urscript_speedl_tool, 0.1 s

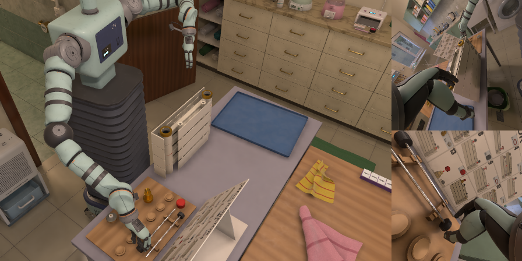R -154 1077 533, -15 96 -21, 82 0 -58, 23, tips 13 15 105, 13 64 105, 5 37 63. L -7 799 1287, 0 100 0, -16 0 99, 66, tips 13 1 104, 18 -79 106, 3 -78 106. Base. Camera 1968, 3 69 72, 100 -4 0

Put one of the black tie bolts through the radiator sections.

speedl(in_tool([0.011, 0.003, 0.050, 0.00, 0.00, 0.00]), a=5) # right
rq_move(182) # right
set_thumb([0.000, 0.000, 0.000]) # right
set_index([0.000, 0.000, 0.000]) # right
set_middle([0.000, 0.000, 0.000]) # right
speedl(in_tool([0.000, 0.000, 0.000, 0.00, 0.00, 0.00]), a=5) # left
rq_move(44) # left
set_thumb([0.000, 0.000, 0.000]) # left
set_index([0.000, 0.000, 0.000]) # left
set_middle([0.000, 0.000, 0.000]) # left
set_base([0.000, 0.000, 0.00])
